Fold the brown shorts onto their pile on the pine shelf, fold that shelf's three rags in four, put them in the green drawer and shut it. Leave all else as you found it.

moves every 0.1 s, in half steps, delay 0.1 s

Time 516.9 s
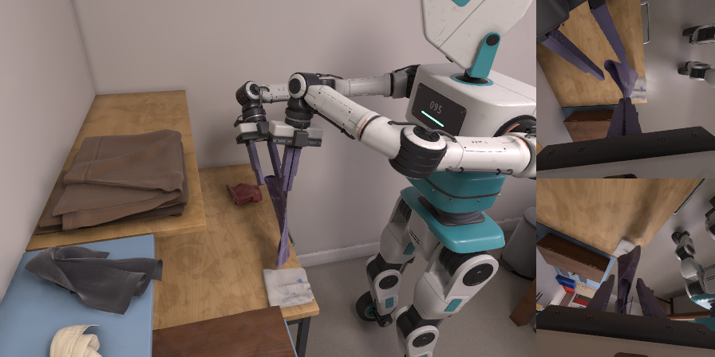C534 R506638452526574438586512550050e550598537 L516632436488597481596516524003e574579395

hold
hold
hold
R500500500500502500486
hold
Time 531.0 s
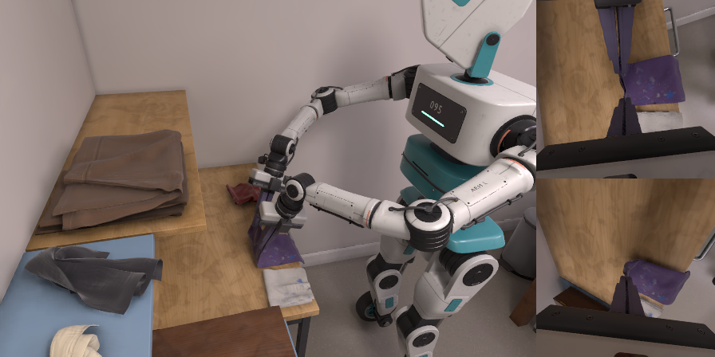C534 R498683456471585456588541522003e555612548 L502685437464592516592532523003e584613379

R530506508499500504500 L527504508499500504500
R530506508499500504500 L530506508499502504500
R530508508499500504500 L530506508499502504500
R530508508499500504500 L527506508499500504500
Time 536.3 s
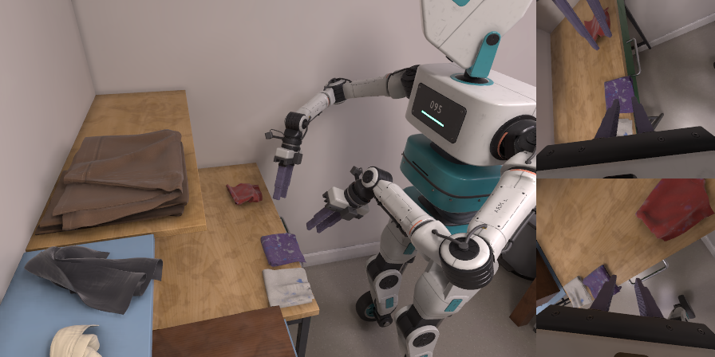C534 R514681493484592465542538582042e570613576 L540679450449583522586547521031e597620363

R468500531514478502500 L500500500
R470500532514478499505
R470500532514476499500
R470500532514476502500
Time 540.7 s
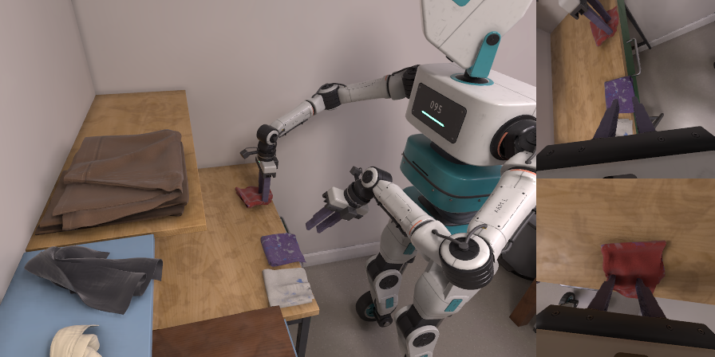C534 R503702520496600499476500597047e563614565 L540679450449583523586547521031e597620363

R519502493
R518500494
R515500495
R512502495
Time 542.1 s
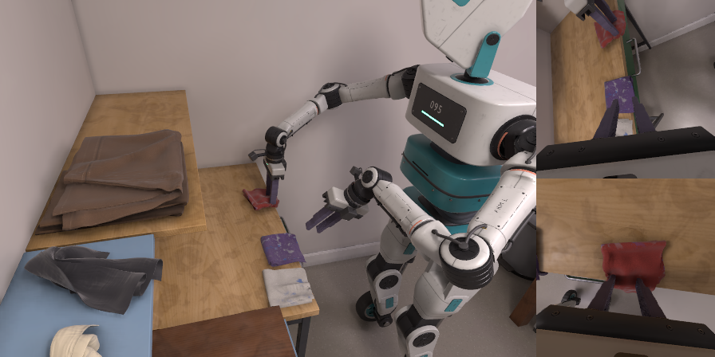C534 R509702516496600499476500597047e564615566 L540679450449583522586547521031e597620363

R508502473
R508502470
R508500470
R509500468
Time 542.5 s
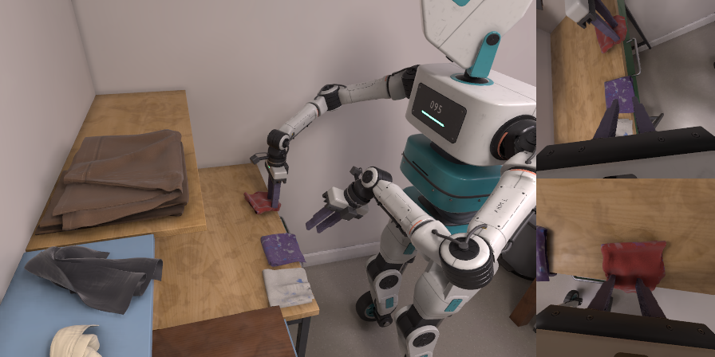C534 R511702510496600499476500597047e563616563 L540679450449583522586547521031e597620363

R508502467
R508502467
R509502468
R509502468
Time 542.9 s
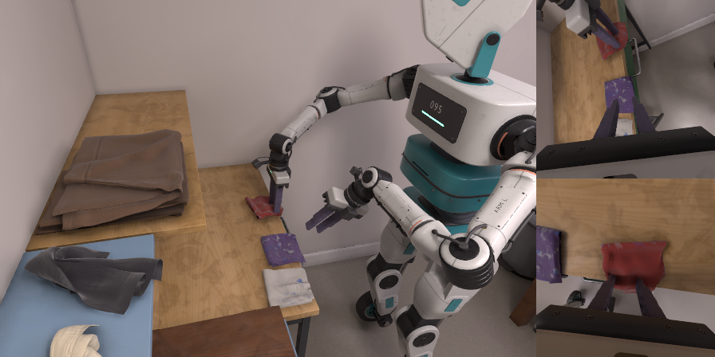C534 R513702503496600499476500597047e561617559 L540679450449583522586547521031e597620363

R509502468
R508500470
R506500471
R505502476
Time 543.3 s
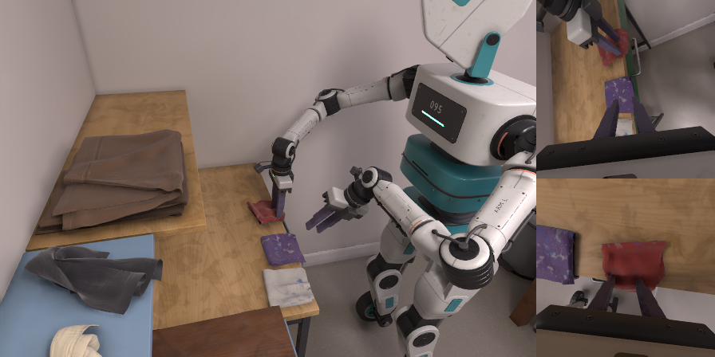C534 R514702497496600499475500597047e560617556 L540679450449583522586547521031e597620363

R506502478
R504498483
R502480494
R502462504
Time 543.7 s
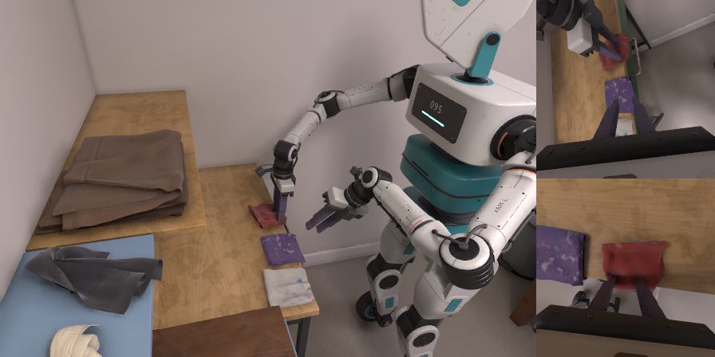C534 R516701492496600499475500597047e559617553 L540679450449583522586547521031e597620363

R502456513
R507458519
R509460526e504474532
R509466532
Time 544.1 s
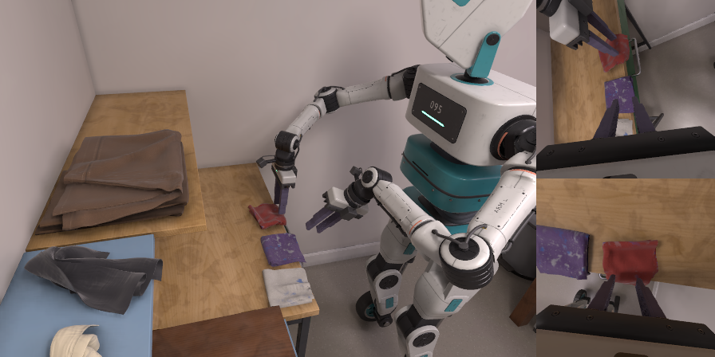C534 R517692495496600499475500597047e560613559 L540679450449583523586547521031e597620363

R506482521
hold
hold
R500500500
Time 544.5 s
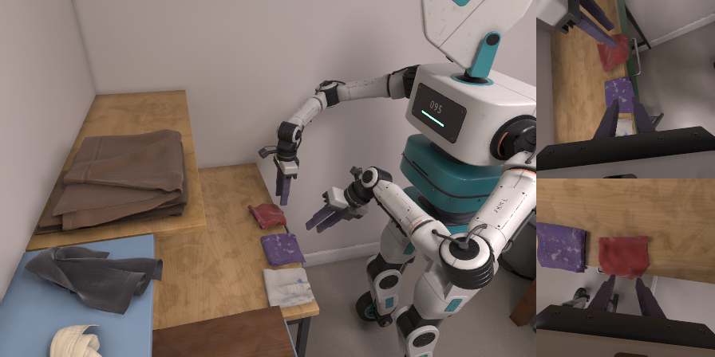C534 R518688499496600499476500597047e560611562 L540679450449583522586547521031e597620363

hold
R500500500e504512498
Re511532496
Re517548493
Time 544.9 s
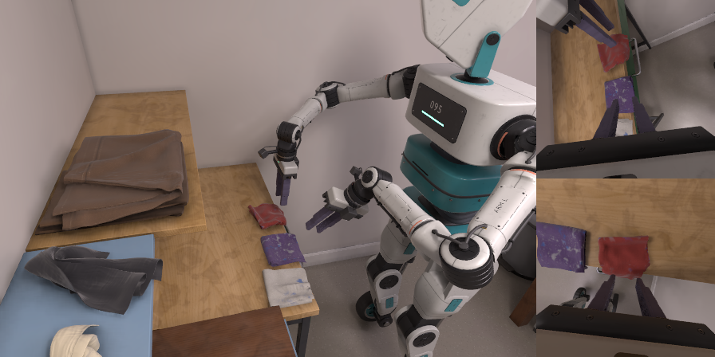C534 R518688499496600499475500597047e561614562 L540679450449583522586547521031e597620363

Re519552490
Re520552486
Re521550481
Re521550479
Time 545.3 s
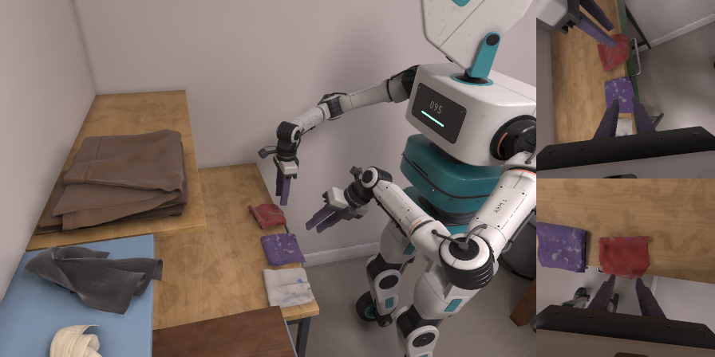C534 R518688499497600499475500597047e566626559 L540679450449583523586547521031e597620363

Re522548474
Re522548472
Re523546467
Re523544464
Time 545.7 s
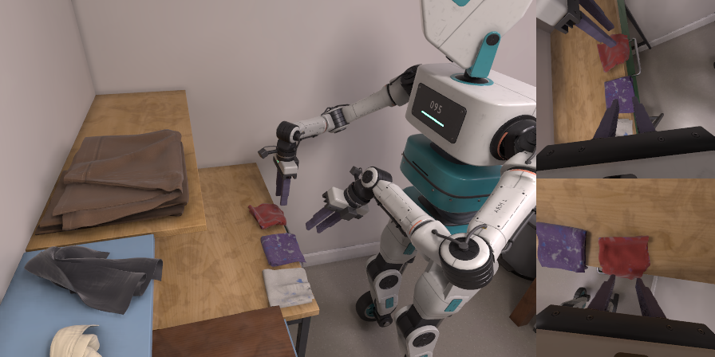C534 R518688499497600499475500597047e571636552 L540679450449583522586547521031e597620363

Re520536465
hold
hold
hold
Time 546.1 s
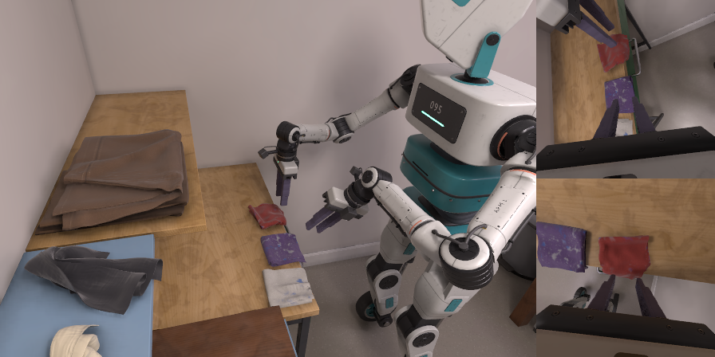C534 R518688499497600499475500597047e574641548 L540679450449583522586547521031e597620363

R504500514490506502500
R509502526479512503500e530502560
R511504530475514505500e539502568
R510502528475512505500
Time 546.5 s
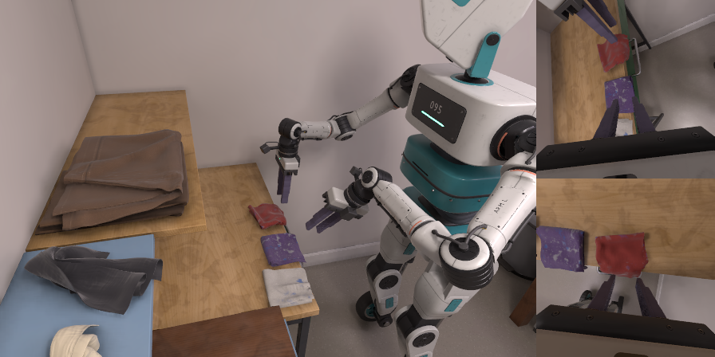C534 R519689503494599487482511598047e579642558 L540679450449583523586547521031e597620363

R510504525476512503500
R509506526478514504500
R507506525478514504500
R506506524475512505503
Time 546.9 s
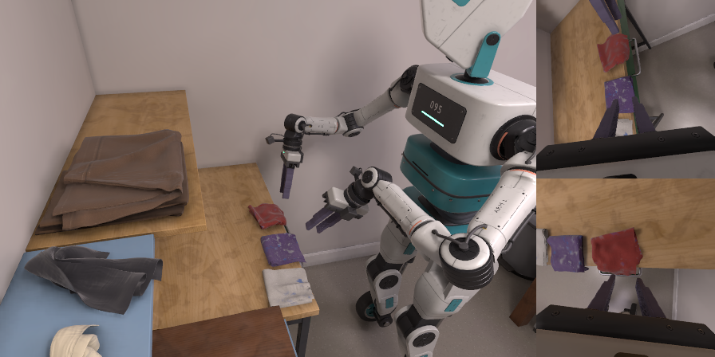C534 R521690509488595471491528596047e590643568 L540679450449583523586547521031e597620363

R507506522475512505500
R507506522478512504500
R504506520478512504500
R503508518476512503500
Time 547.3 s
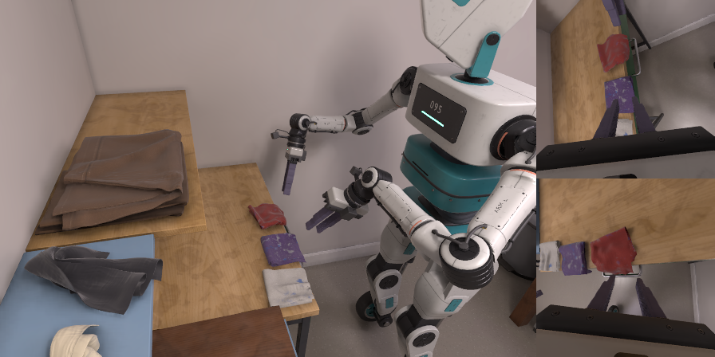C534 R523691514481587455499545589050e602644575 L540679450449583523586547521031e597620363

R504510520476514503500
R503512518478514504500
R504514517476512506500
R502516515476512506500
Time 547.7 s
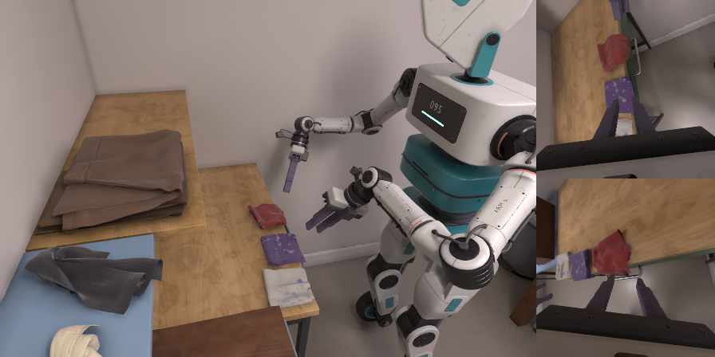C534 R523693518474577442505561579050e613646577 L540679450449583523586547521031e597620363

R502518515478514504500
R502520515476514503500e540520482
R501522514476512503500
R499520513478512504500
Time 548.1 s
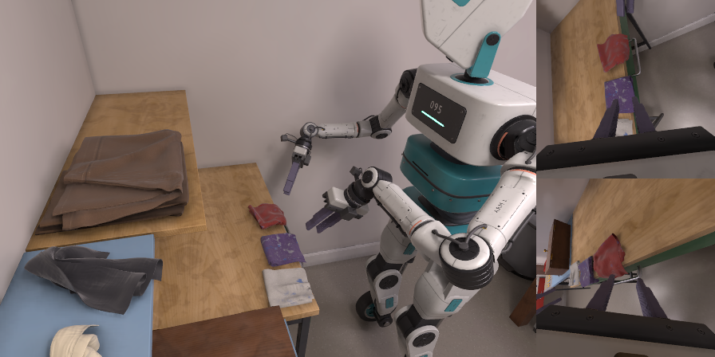C534 R524698521465565432511575566050e622650574 L540679450449583523586547521031e597620363

R501512508487508502500
hold
hold
hold
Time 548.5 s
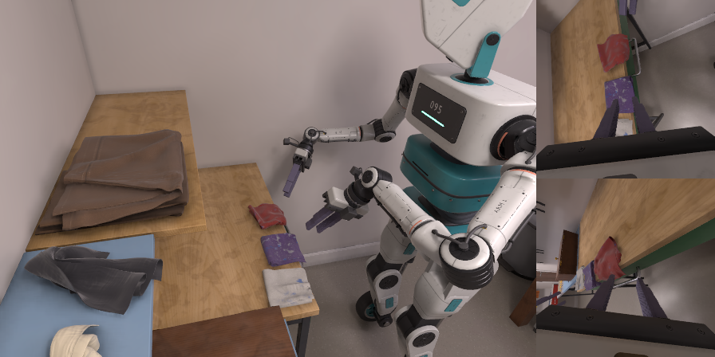C534 R524699522462560430512579561050e624651572 L540679450449583523586547521031e597620363

R499506486500500500512
R495512472500500500524
R494512468
R494512468500500500536
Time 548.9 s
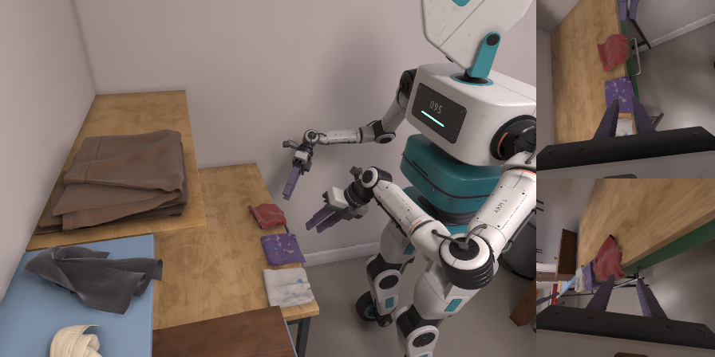C534 R523701517462560430512578561055e623653570 L540679450449583522586547521031e597620363

R492510469
R492510469500500500515
R489508470
R489508470500500500507
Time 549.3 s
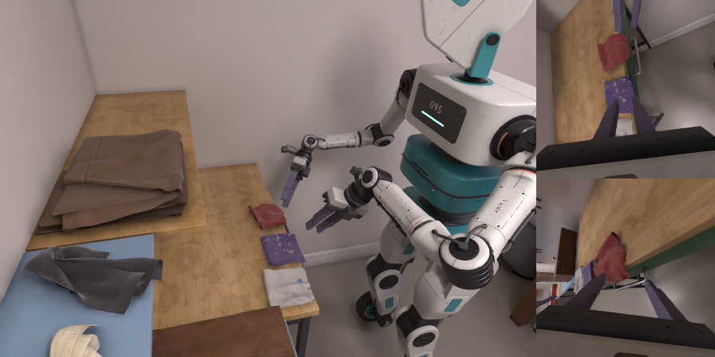C534 R521703510462560430512579561092e621654567 L540679450449583522586547521031e597620363

R487506470
R488506468
R488506468
R488506468
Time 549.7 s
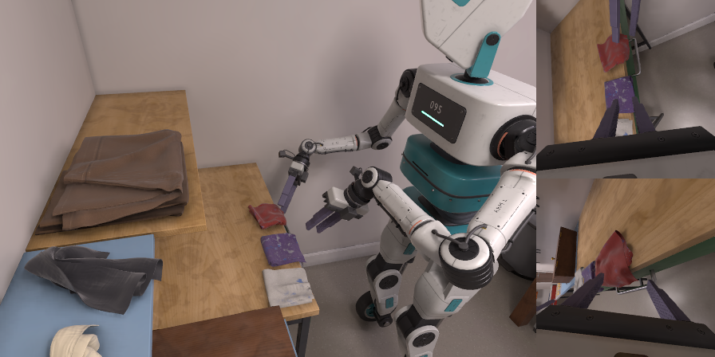C534 R518705503462560430512579561099e617656563 L540679450449583522586547521031e597620363

R488504471
R490504472500500500491
R493500486
R500496500500500500481e502504494
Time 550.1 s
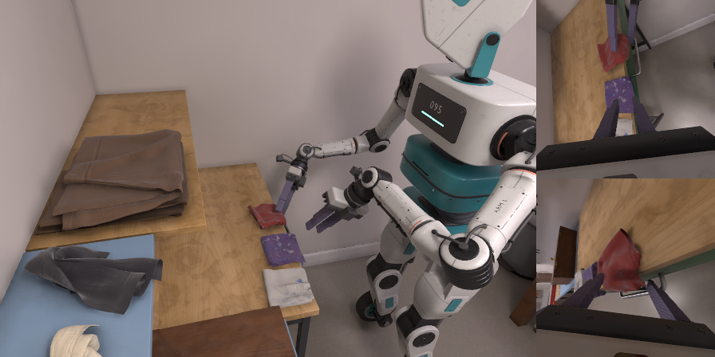C534 R516705498462560430512578561099e615657560 L540679450449583522586547521031e597620363

R503494508
R508494509500500500485
R508492509
R508492509500500500488
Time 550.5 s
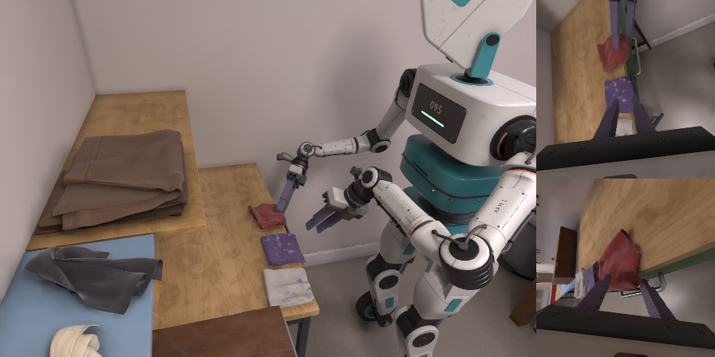C534 R517704500462560430512578561068e617657561 L540679450449583523586547521031e597620363

R505494510
R503494508500500500487
R501492508
R498492509500500500490
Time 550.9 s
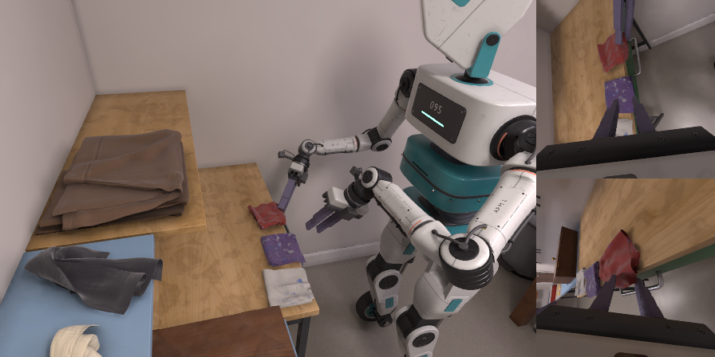C534 R518702502462560430512578561043e617656563 L540679450449583523586547521031e597620363

R496494507500500500487
R495496506500500500483
R496498507
R496500510500500500484
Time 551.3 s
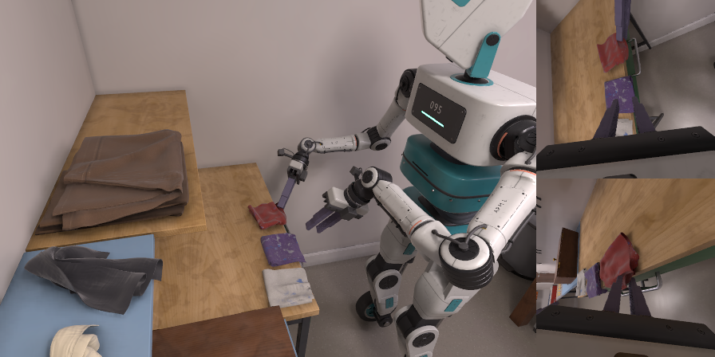C534 R517701504462560430512578561016e617656564 L540679450449583522586547521031e597620363

R499504510
R501506508
R502508507500500500500
hold
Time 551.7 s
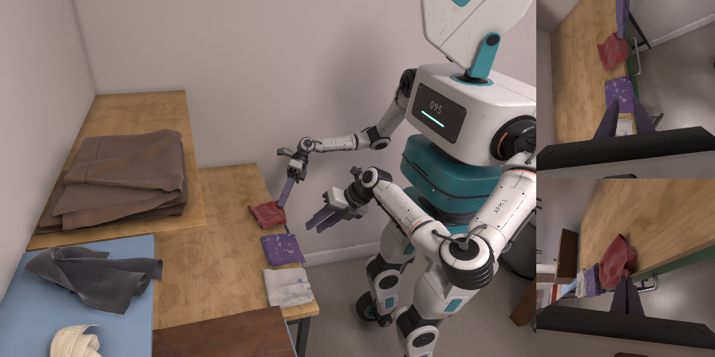C534 R517702505462560430512579561002e617656564 L540679450449583522586547521031e597620363

R500502500
hold
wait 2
R495476496507492504500 L495488496503502500500
R491452492512482508500 L492478493507502498503
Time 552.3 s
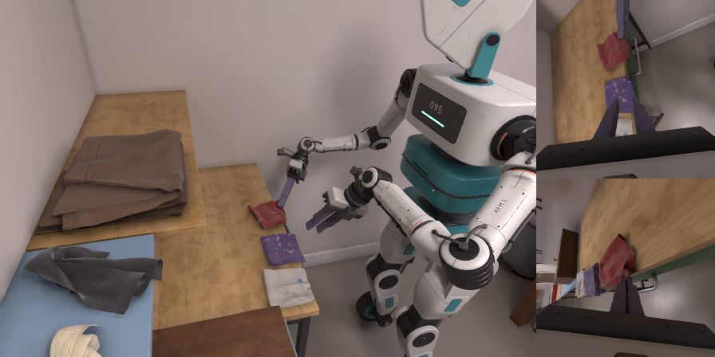C534 R517702505462560430511578561002e616655565 L540679450449583523586547521031e598620363

R488442490513478509500 L491472492510502498500
R487444491512478510500 L491472492508504499505
R488446492512478510500 L491474492507504498500
R489448491513478509500 L491474492507504498507
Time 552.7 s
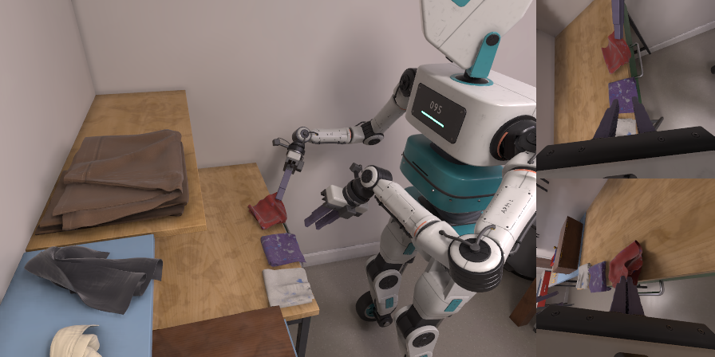C534 R514690503469565431495572569002e607651569 L538673448451582529587545522035e600616359

R489450491513478509500 L491474492508504499500
R488454492512478510500 L492472493508504499500
R488456492512478510500e457482497 L491472495507502498500
R488456492513478509500e457480494 L490474496508502497504
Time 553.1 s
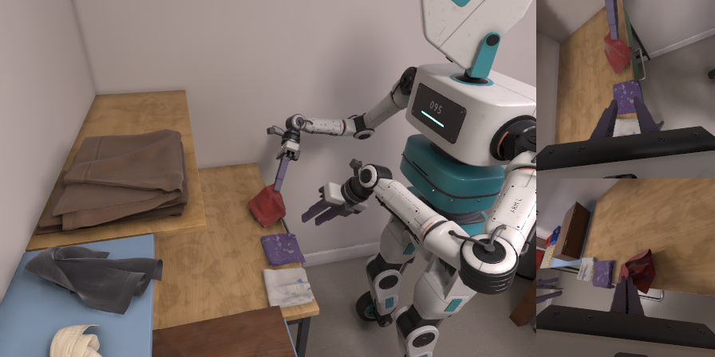C534 R512679502475570433478563574002e597646570 L536666447452581535588542522038e601613355

R487456494512478508500e456478496 L490474494510504498500
R487458494512478510500 L490474494508504499500
R488460492512480510500 L493474496508504499500
R488460495513480509500 L491472498508502499504
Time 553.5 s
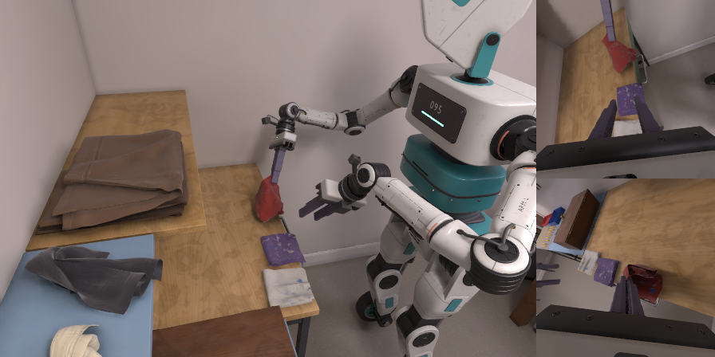C534 R510670500480574436463555575002e590642570 L534661446454579541589540523042e603611353

R490462496513478509500 L490474496507502498500
R490462494512478510500 L490474499507504498500
R490462494512478510500 L490472499508504499500
R491462495513478509500 L491474498510504498504
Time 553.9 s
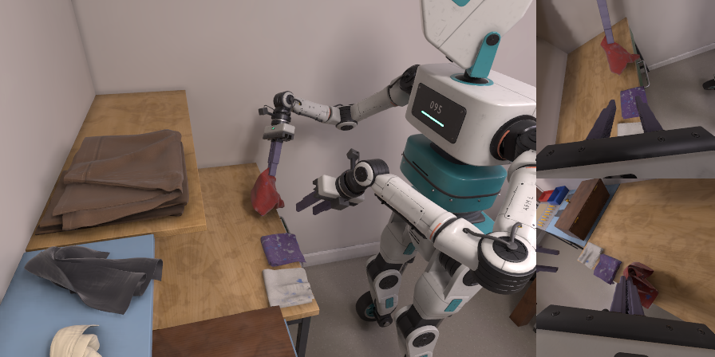C534 R507661499485579441445543572002e579635568 L532655445456577547590537523046e604608351

R494464495513480509500 L490474496508504497500
R494466495512480510500 L489474498507502498500
R494466495512478510500 L490474502506502500500
R494466495513478509500 L489472501506502500500
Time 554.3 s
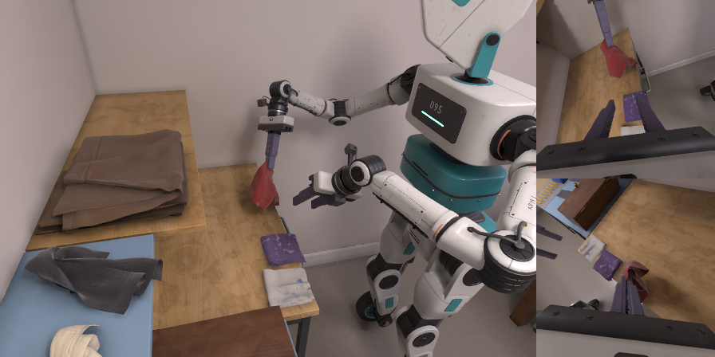C534 R505653498488584447431531566002e572629565 L530649445459574553591534523050e604606351

R493468496513480509500 L489472501507502498500
R493468496513480509500 L489474501507502498503
R494468495512478510500 L489474501506502500500
R494468495512478510500 L490474502506502500500e494486500
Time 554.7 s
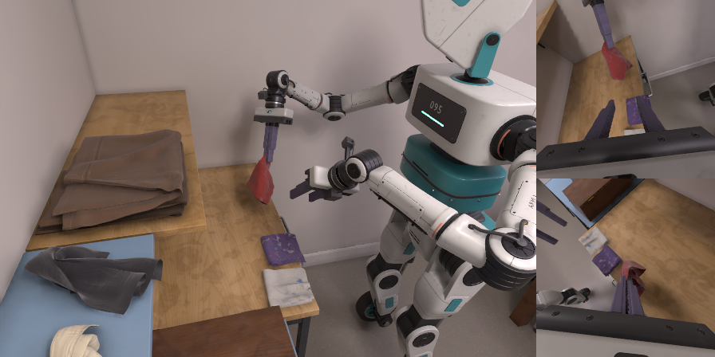C534 R504647497490588454421521558002e567624563 L527644445460572557592532523050e603605351

R494470495513478509500e476458495 L490474502505500497500
R494470495513478509500e477450502 L489474501505500497500
R494468498512480510500e482454503 L487474502506502500500
R495470496512480510500e483456501 L489474504506502500500
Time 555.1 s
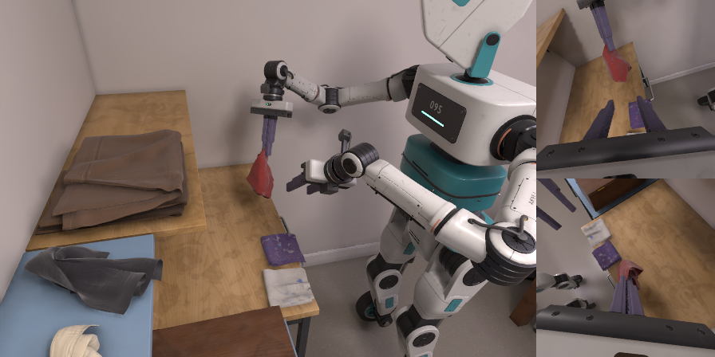C534 R503639496490592462410508543002e561613561 L525637445462570560592530524053e601602351

R497470497512478510500e484456500 L489474504507502498500
R498470496513478509500e485458495 L488474505507502498503
R498470496513480509500e485458493 L488474505
R498470496513478509500e487460491 L488472505504500498504
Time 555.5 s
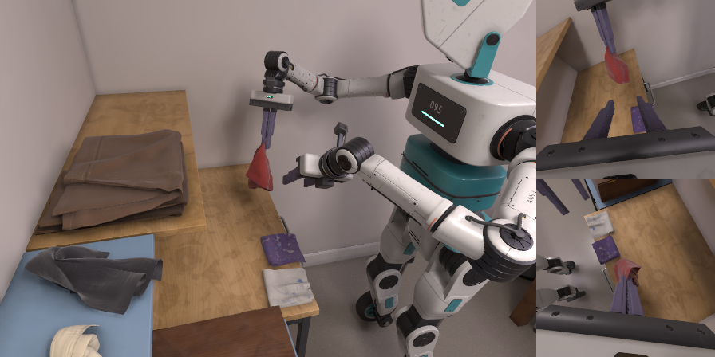C534 R502632495489595470404498528002e557603560 L522631446464568564593527524053e599601353

R498468496512478510500e490462494 L488472505507502498500
R500468494512478510500e491460495 L489474506507502498504
R501470496512478510500e491456495 L489474506506500500500
R501470496513480509500e496454499 L486474507506502500500
